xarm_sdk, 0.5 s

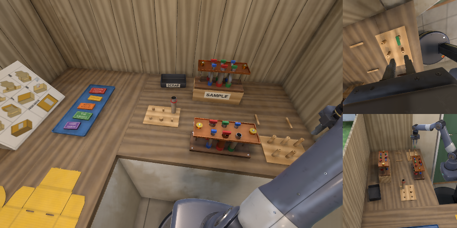R 451 -367 190, 0 0 -100, -100 -3 0, 26. Base. Camera 19 165 702, 66 11 -74, 17 -99 0
arm.set_servo_cartesian([451.0, -366.6, 189.8, 179.8, 0.0, -88.4])
arm.set_gripper_position(200)
base.move(0.0, 0.0, 0.0)

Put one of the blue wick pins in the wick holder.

arm.set_servo_cartesian([468.0, -243.3, 200.3, 179.8, 0.1, -88.4])
base.move(0.0, 0.2, 0.0)
